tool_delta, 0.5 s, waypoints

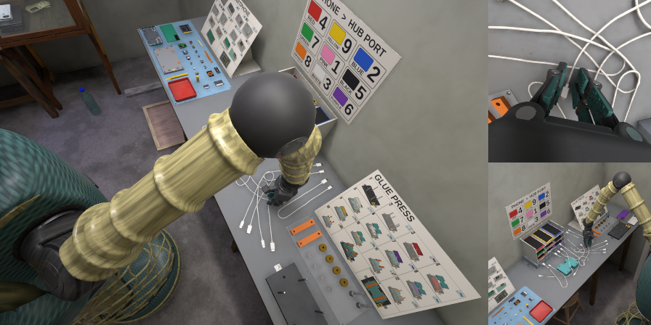R 214 919 341, -9 100 1, 11 0 99, 21. Base. Camera 943, 9 87 48, 100 -10 0

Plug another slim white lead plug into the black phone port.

R500500502500500500490 B500500500
